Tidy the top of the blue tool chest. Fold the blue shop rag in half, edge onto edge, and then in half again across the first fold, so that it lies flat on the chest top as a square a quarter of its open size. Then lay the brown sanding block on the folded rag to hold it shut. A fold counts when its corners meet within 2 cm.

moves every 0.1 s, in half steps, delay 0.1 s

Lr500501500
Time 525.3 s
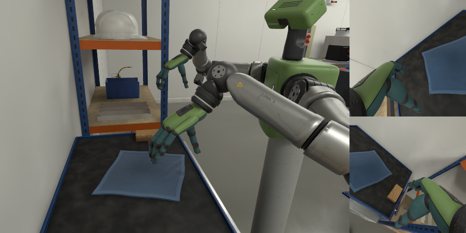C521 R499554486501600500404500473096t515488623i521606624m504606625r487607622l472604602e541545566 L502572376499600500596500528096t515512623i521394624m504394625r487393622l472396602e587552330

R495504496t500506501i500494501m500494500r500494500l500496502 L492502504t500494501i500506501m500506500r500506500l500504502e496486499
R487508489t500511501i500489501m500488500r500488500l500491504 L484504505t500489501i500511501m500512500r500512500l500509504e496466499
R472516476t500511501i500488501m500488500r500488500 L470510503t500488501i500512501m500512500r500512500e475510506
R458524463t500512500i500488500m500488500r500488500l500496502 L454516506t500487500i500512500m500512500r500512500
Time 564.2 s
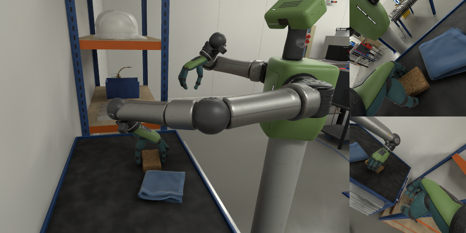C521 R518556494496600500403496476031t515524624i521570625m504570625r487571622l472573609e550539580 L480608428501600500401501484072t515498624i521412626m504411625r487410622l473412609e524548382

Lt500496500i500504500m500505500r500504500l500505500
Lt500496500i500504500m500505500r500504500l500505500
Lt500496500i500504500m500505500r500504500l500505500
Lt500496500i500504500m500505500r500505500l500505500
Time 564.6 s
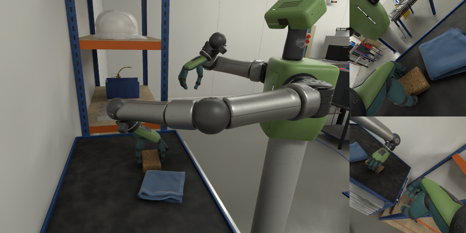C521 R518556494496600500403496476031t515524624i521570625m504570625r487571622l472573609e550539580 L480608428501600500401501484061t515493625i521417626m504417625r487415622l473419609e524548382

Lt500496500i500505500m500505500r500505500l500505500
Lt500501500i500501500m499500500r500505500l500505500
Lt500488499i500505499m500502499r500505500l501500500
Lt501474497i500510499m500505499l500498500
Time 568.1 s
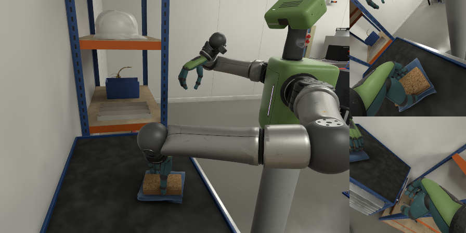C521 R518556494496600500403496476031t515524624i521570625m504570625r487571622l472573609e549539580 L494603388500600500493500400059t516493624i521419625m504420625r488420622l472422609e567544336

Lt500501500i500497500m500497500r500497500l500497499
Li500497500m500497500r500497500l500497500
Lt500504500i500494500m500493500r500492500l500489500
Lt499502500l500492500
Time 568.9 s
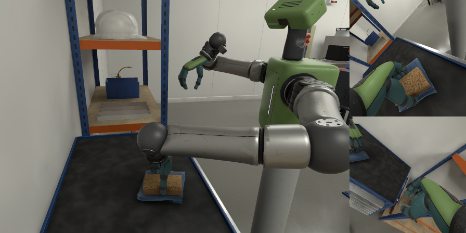C521 R518556494496600500403496476031t515524624i521570625m504570625r487571622l472573609e549539580 L494603388500600500493500400070t515496624i521411625m504411625r487411622l473411609e567543336

L504464501
L508440503t500501500
L516420503
L527408507
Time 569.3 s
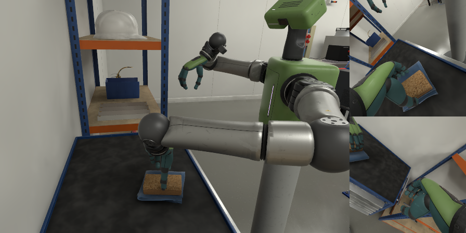C521 R518556494496600500403496476031t515524624i521570625m504570625r487571622l472573609e549539580 L495596389500600500493500400076t515499624i521408625m504408625r487407622l472406607e569542335

L541410509
L552420513500502500500
L551438513
L539460509
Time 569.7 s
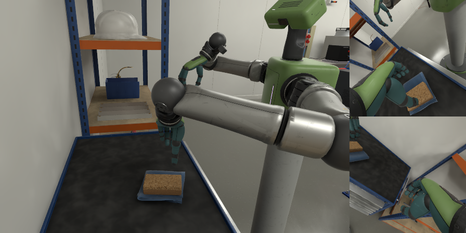C521 R518556494496600500403496476031t515524624i521570625m504570625r487571622l472573609e549539580 L504575391499600500493500400077t515500624i521408625m504408625r487407622l472406607e576540332

L523480506
L509494503
L502500501
hold
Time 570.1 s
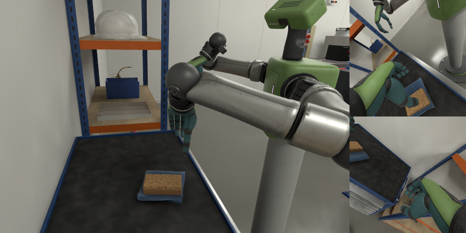C521 R518556494496600500403496476031t515524624i521570625m504570625r487571622l472573609e549539580 L509571392499600500493500400077t515500624i521408625m504408625r487407622l472406607e578540332

hold
hold
hold
hold
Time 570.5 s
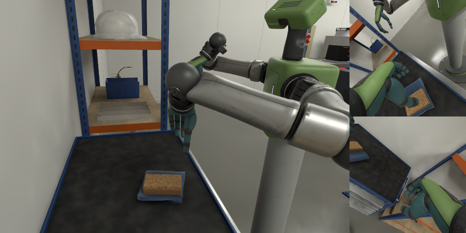C521 R518556494496600500403496476031t515524624i521570625m504570625r487571622l472573609e550539580 L509571392499600500493500400077t515500624i521408625m504408625r487407622l472406607e578540332

hold
hold
hold
hold
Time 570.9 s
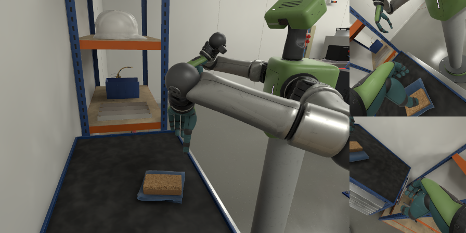C521 R518556494496600500403496476031t515524624i521570625m504570625r487571622l472573609e550539580 L509571392499600500493500400077t515500624i521408625m504408625r487407622l472406607e578540332

done
